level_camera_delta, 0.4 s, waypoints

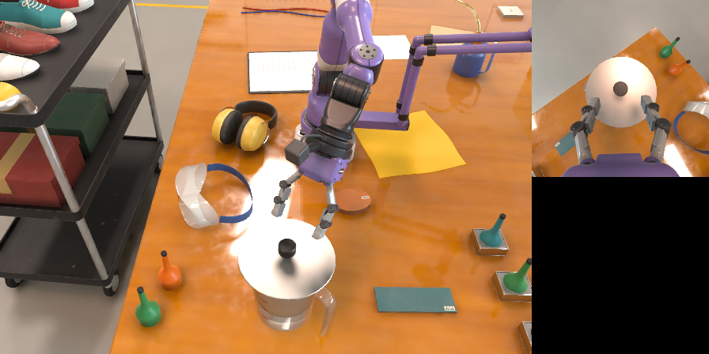R 49 549 458, -34 82 -46, -81 0 59, 62. Camera 762, 0 70 71, 100 0 0

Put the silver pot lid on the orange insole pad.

R482540478500500500485
